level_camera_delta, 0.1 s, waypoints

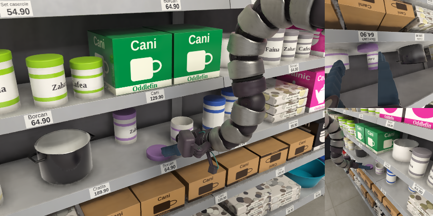R 11 541 917, -70 49 52, -59 0 -81, 116. Camera 1337, 0 37 93, 100 1 0

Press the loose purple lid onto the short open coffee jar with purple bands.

R492502495500499500501
